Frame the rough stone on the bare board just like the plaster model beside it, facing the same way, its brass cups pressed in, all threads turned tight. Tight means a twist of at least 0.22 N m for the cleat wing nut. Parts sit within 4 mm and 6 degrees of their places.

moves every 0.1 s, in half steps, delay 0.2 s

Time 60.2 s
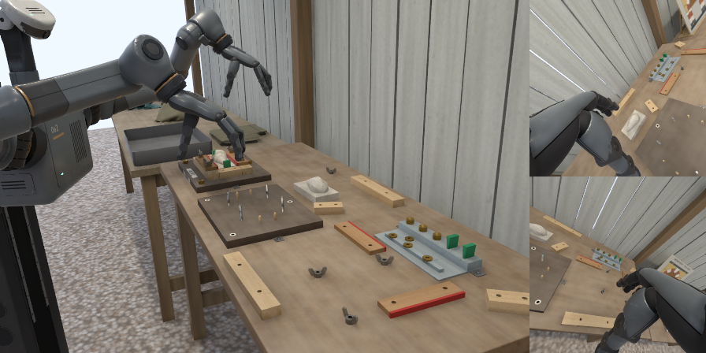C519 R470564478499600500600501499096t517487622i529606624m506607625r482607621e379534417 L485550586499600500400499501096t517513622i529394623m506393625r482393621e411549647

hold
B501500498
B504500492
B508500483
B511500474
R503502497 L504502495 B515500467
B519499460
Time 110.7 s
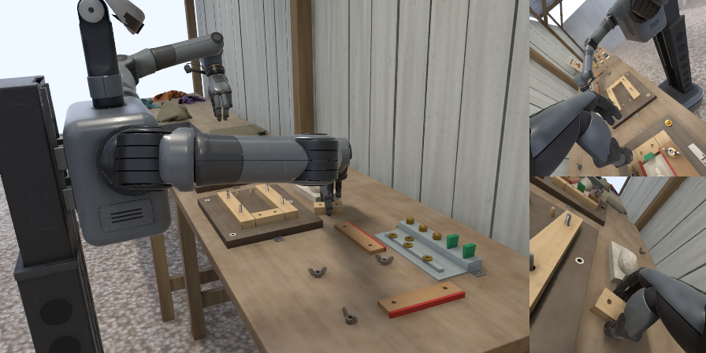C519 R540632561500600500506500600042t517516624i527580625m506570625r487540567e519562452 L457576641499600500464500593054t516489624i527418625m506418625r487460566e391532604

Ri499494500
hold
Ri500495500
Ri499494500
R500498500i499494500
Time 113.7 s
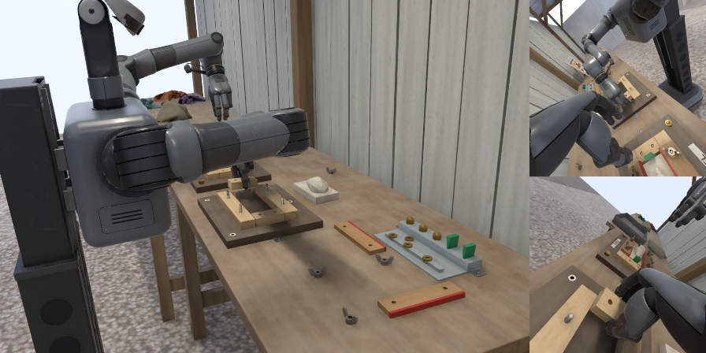C519 R477618585499600499465500594034t516518624i525569625m506569624r487542557e508554478 L457576641499600500464500593054t516489624i527418625m506418625r487460566e391532604

R500502497504498495500
R501506498505500494500
R501510498505502494500
R500516497504500495500
R500522497
R501524498501500498500t505533490m500484494r500501500
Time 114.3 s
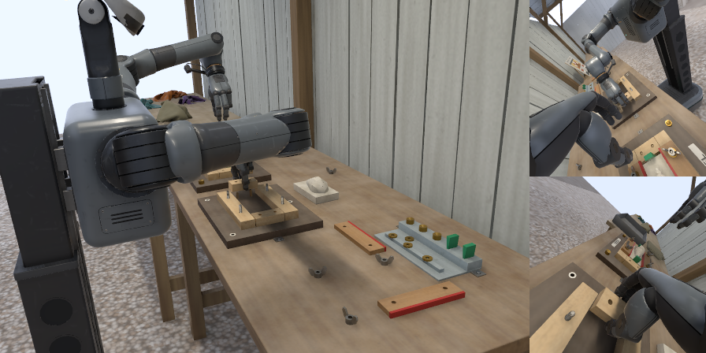C519 R477620585504600503464499593034t516518624i525569625m506569624r487542557e509555477 L457576641499600500464500593054t516489624i527418625m506418625r487460566e391532604

R501526498
R498528499
R500518497e499502502
R500508497
R500504497
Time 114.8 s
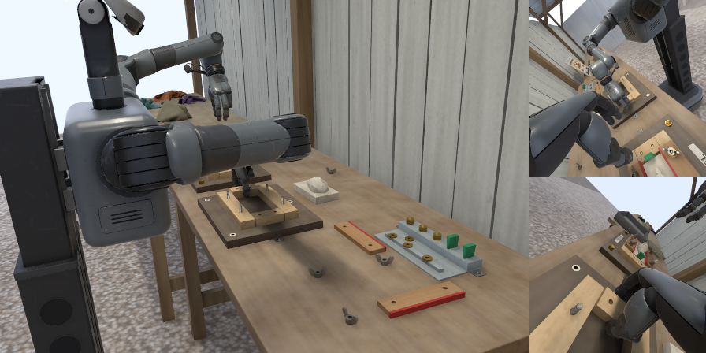C519 R477626585504600503464498593034t517519624i526569625m506569624r486543557e509557477 L457576642499600500464500593054t516489624i527418625m506418625r487460566e391532604

hold
hold
Rt503525494i499487496m500488495 L503500497500498500500t501503500i500497500m500497500
R501500498t501509499i500495499m500496499 L507500495500496500500t501508500i501492500m500491500
Rt500499500i500501500m500501500 L516502490500492500500t500509500i501491500m500490500
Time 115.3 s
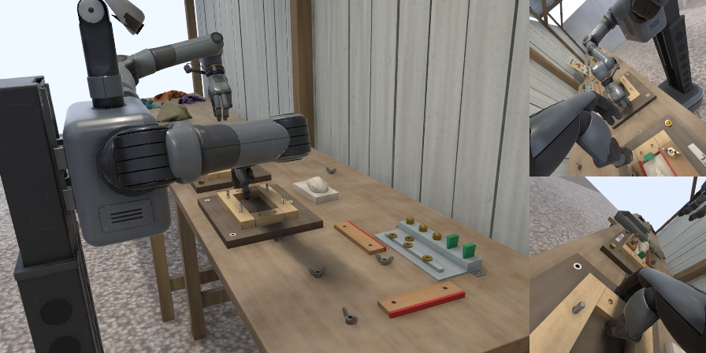C519 R477627585505600504464498593034t516519624i526569625m506569624r486543557e509557477 L457576641499600500464500593054t516489624i527418625m506418625r487460566e391532604

Rt500499500i500501500m500501500 L527504483500484500500
R501498498t500499500i500502500m500501500 L540506474500476500500
R501494498t500498500i500502500m500502500 L550508468500470500500
R500486500t500495500i501506500m500506500r500499501 L555512465501466498500
R500478497t500493500i501510500m500512500r500499505 L558514462500466497500
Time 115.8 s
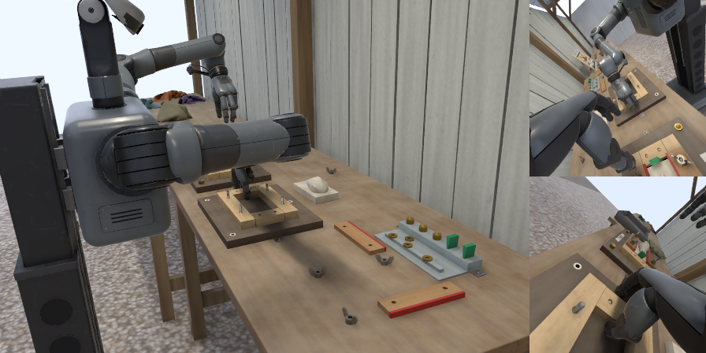C519 R477627585504600503464498593039t516516624i526572625m506572625r486543557e509557477 L464577637499600500450500587073t517498624i528409625m506408625r487460566e389531603

R501468493t501496500m500509500r500499505 L558514462498464499500
R506462484m500504500r500499505 L558516462500464500500
R515462466r500499505 L559520463501464498500
R522466445t500501500r500499504 L560522462500464497500
R530472426499500502500r500499503e534476432 L559520461500464497500
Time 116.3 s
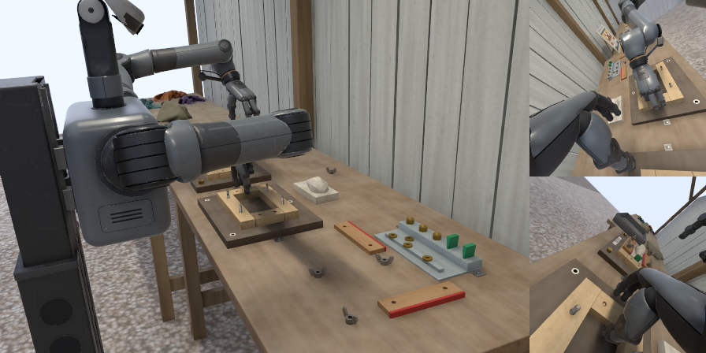C519 R478619582504600504464498593055t517511624i527582625m506582625r487541563e512553472 L480582627499600500424499565073t516498624i528409625m506408625r487460566e388530603

R535476412e535474414 L559522461501464498500
R537478406e530476408 L560526462500464500500
R538478404e523478404 L559528463500466500500
R538480404e515476401 L559530463501466498500
R538480404e507480401 L559532463501464498500
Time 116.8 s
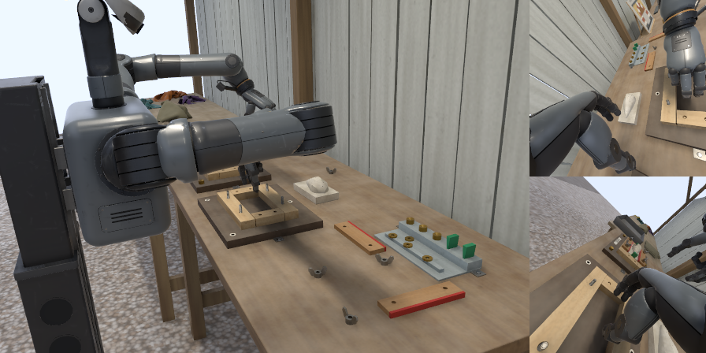C519 R487611560504600504464498593054t517512624i527582625m506582625r487540566e521546449 L497588616499600499407499536073t516498624i528409625m506408625r487460566e391533604

R539480403e499482398 L559534463501464498500
R539480403496500502500e491480399 L559534463501464498500
R539478403e482480399 L560536462501464498500
R539480403e474482400 L559538463501464498500
R539478403e465484401 L560538462501464498500
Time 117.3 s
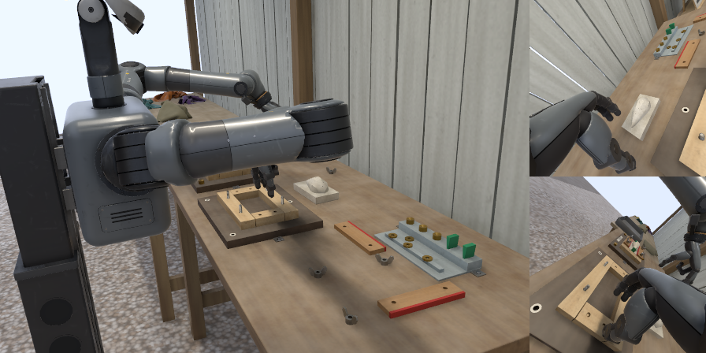C519 R498605533503600503465498594054t517512624i527582625m506582625r487540566e519541420 L513597606499600499400499503073t516498624i528409625m506408625r487460566e401540608

R539478403e457482407 L560538462501464498500
R539480403e451482412 L557536466501466498500
R538480404497498503500e446482418 L550536471501470498500
R538478404 L538532477500476500500
R538478404 L526524485500484500500
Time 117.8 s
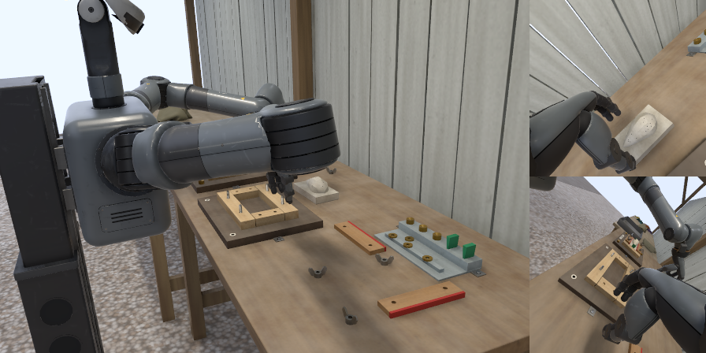C519 R508600507503600503465498594054t517512624i527582625m506582625r487540566e507536394 L529607596500600499404499470073t516498624i528409625m506408625r487460566e418553610

R539478403 L513512490501492498500
R539478403497500500500 L504506495
R539478403 L501502498500498500500
R538478404497500503500
R541478404
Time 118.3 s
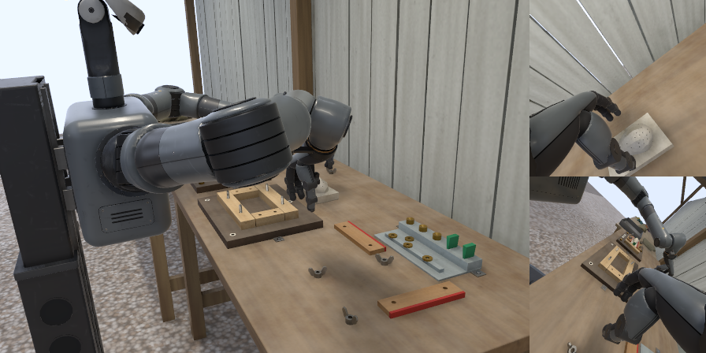C519 R519593480503600502464499593054t517512624i527582625m506582625r487540566e489532378 L534612593500600500408500460073t516498624i528409625m506408625r487460566e424557609

R541478404
R539478403
R539478403
R541478404
R541480404497500503500
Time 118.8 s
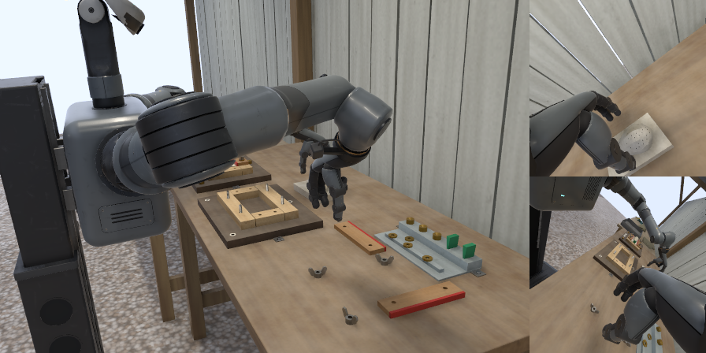C519 R529587453502600502464499593054t517512624i527582625m506582625r487540566e475529372 L534612593500600499408499460073t516498624i528409625m506408625r487460566e424557609

R542480402
R541482404
R539484403
R538484401
R538484404
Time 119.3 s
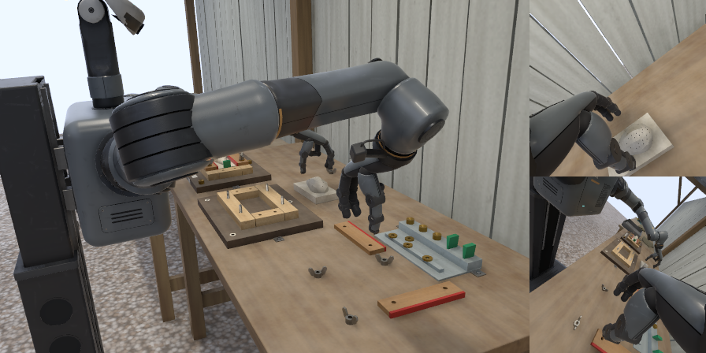C519 R540582427500600501464499593054t517512624i527582625m506582625r487540566e472529371 L534612593500600499408499460073t516498624i528409625m506408625r487460566e424557609

R540484406
R538486407497500503500
R536488413
R530490429
R522494448
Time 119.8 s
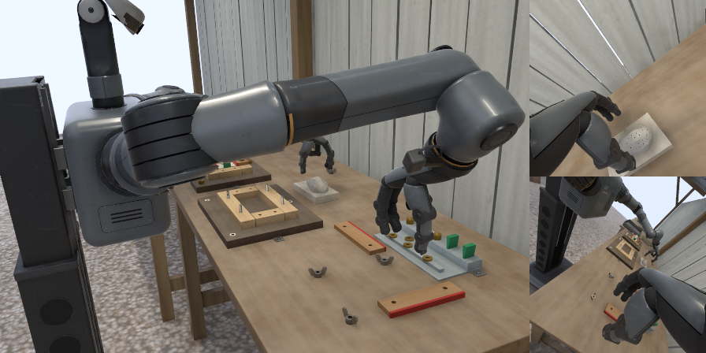C519 R551578400499600501464499593054t517512624i527582625m506582625r487540566e478531372 L534612593500600499408500460073t516498624i528409625m506408625r487460566e424557609

R513496469
R506498487
hold
hold
hold
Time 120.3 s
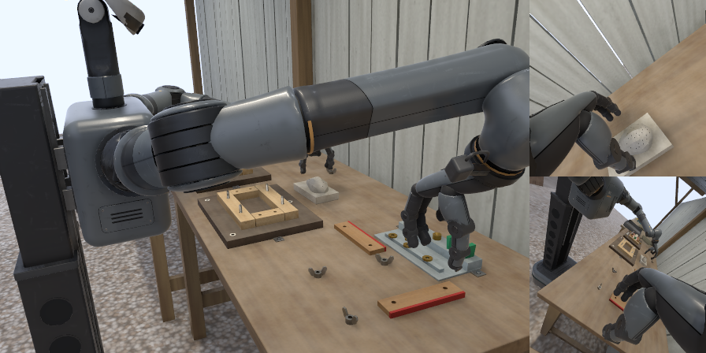C519 R555576390499600500464500593054t517512624i527582625m506582625r487540566e481532374 L534612593500600499408499460073t516498624i528409625m506408625r487460566e424557609

L500502500
L502508501
L503516503502500501500
L503524505
L503530505
L503534503
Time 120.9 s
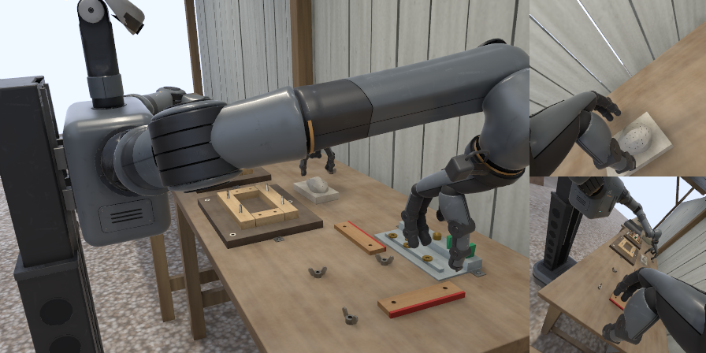C519 R555576390499600500464500593054t517512624i527582625m506582625r487540566e481532374 L535615594499600500408499460073t516498624i528409625m506408625r487460566e425558608

L502534501
L502532501
L500528500
L500522500
L500514500
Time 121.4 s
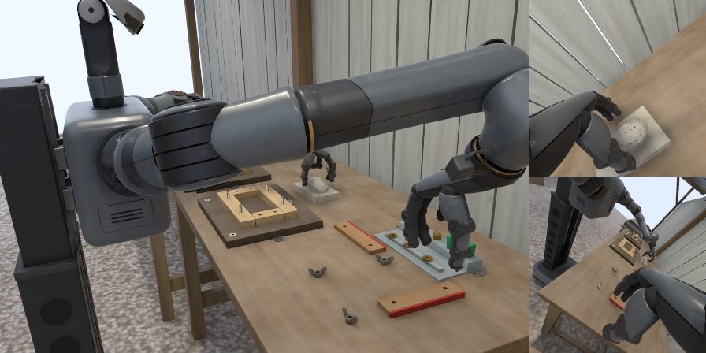C519 R555576390499600500464500593054t517512624i527582625m506582625r487540566e481532374 L535624594499600500408499460073t516498624i528409625m506408625r487460566e426562608

L500506500
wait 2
Lt500498500i500502500m500503500
Lt500496500i500504500m500505500
Li500504500m500505500
Lt500496500i500504500m500505500
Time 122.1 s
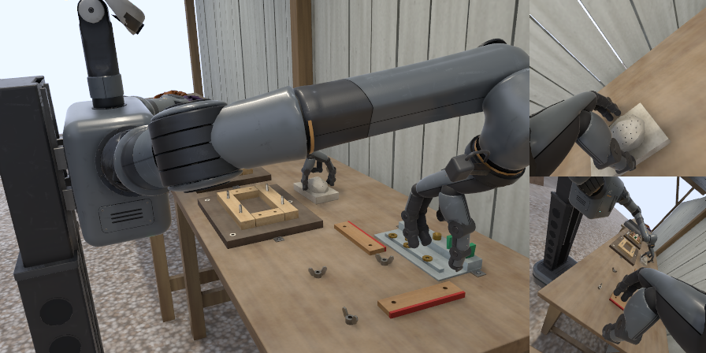C519 R555576390499600500464500593054t517512624i527582625m506582625r487540566e481532374 L535626594499600500408499460071t517497624i528410625m506409625r487460566e426563608

Lt500496500i500504500m500505500
Li500504500m500505500
Lt500496500i500505500m500505500
Lt500496500i500505500m500505500
Lt500496500i500505500m500505500
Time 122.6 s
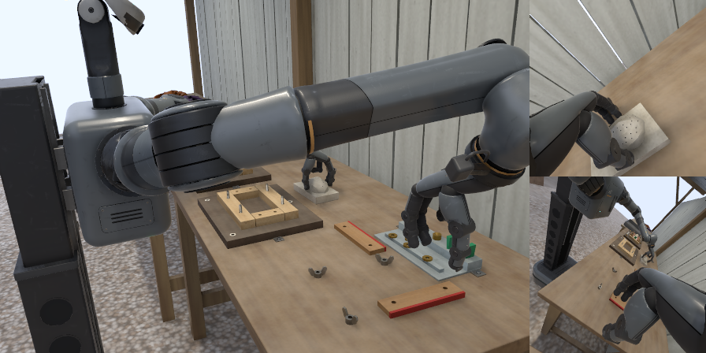C519 R555576390499600500464500593054t517512624i527582625m506582625r487540566e481532374 L535626594499600500408499460058t517492624i527416625m506417625r487460566e426563608

Lt500501500i500505500m500505500
Li500505500m500505500
Li500505500m500505500
Li500501500m500505500
Lm500505500
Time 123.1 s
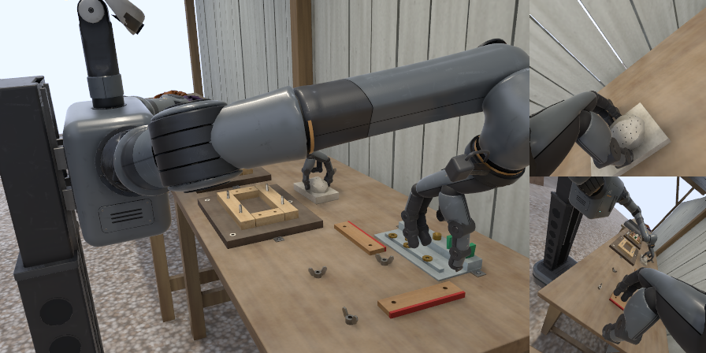C519 R555576390499600500464500593054t517512624i527582625m506582625r487540566e481532374 L535626594499600500408499460049t517490624i526424625m506425625r487460566e426563608

Lm500502500
Lt501478498i499511498m500509497r500500499
Lt504457489i498522495m500519492r500500497
Lt506444478i498529491m500526487
L500500500r500500497
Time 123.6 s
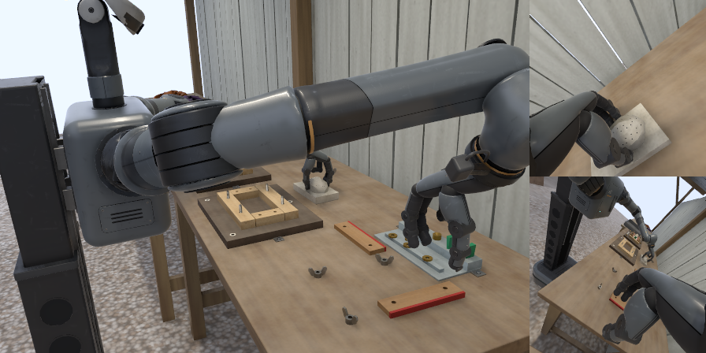C519 R555576390499600500464500593054t517512624i527582625m506582625r487540566e481532374 L535626594499600500408499460043t516488624i526426625m506430624r487460565e426563608

Lt507444476i497532489m500529486r500500497
Lr500500497
Lt508445476r500500497
hold
Lr500499497
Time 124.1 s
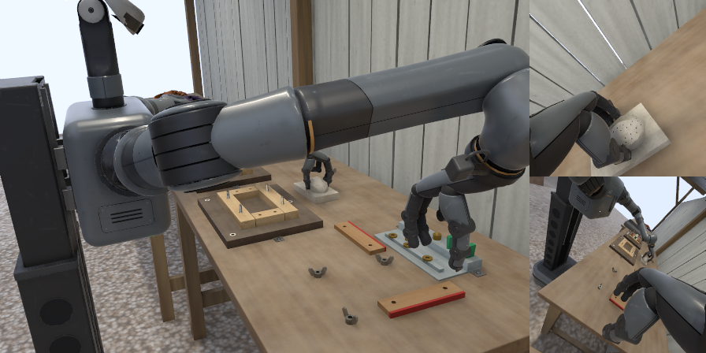C519 R555576390499600500464500593054t517512624i527582625m506582625r487540566e481532374 L535626594499600500408499460041t515486624i526426625m506430624r487460560e426563608

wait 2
L500498500t509445476r500499499
L500494500
L500488500502502501500
L498480499
L497468497500504500500
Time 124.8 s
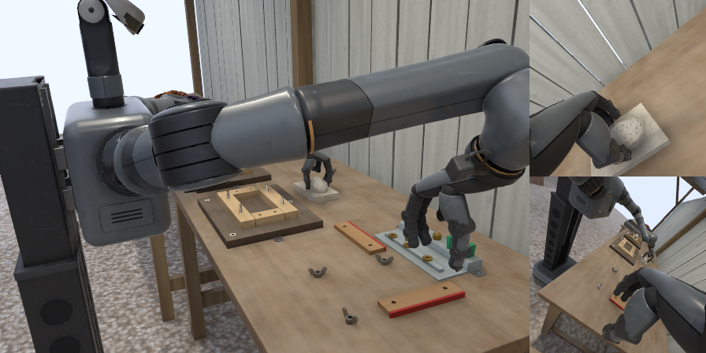C519 R555577390499600500464500593054t517512624i527582625m506582625r487540566e481532374 L535626594499600500408499460041t515486624i526426625m506430624r487458557e426563608

R497498497 L494460495500510500500
L491454492501516498500
L486458491501522498500
L484464492500528500500
L479472488500534500500
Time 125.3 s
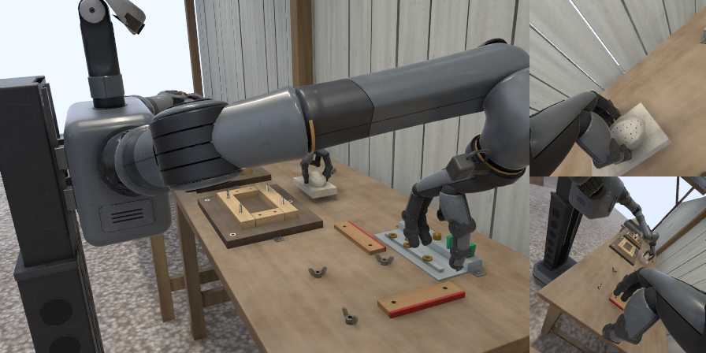C519 R555576390499600500464500593054t517512624i527582625m506582625r487540566e481532374 L534619593499600501405499469041t515486624i526426625m506430625r487458557e422558609

Re500500500 L479472485500536500500e476470504
L479474485500538500500e480468502
L477474486500538500500
L477476486500536500500
L477476486502536501500t510444476m500529486r500499500
